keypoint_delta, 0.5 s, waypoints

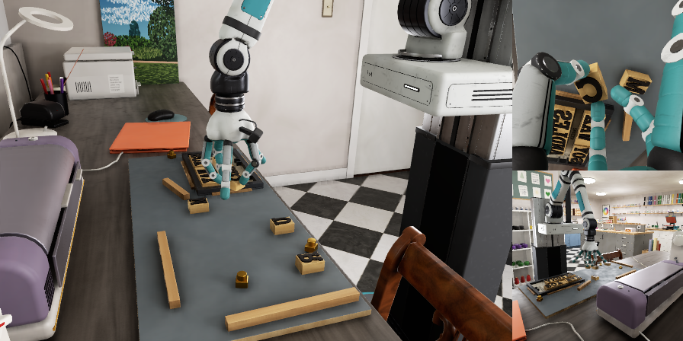R -50 343 818, 0 100 0, -94 0 35, 38, tips 0 -28 147, 104 -34 137, 14 19 146, -18 25 147, -105 -34 136. Base. Camera 436, 0 37 93, 100 -1 0

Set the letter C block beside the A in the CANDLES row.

R474502631464501471542500533t500501499i506498495m501502500r501497499l495498495 B500500500
